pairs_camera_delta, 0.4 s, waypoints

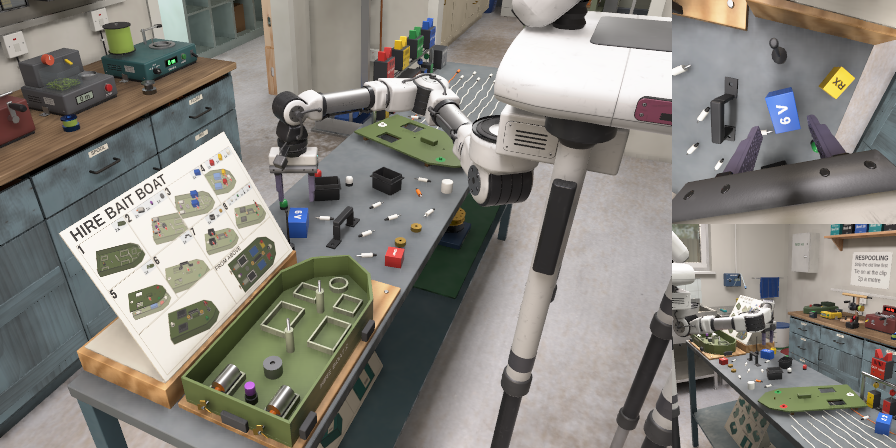R -97 -69 1370, 2 84 54, -100 0 5, 63. Base. Camera 790, -2 -84 -55

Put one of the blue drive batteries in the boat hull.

position x=+2 y=+52 z=+33 rotation rx=+0.2 ry=+0.0 rz=+0.1 | base forward=+0 left=+0 turn_left=+0.0
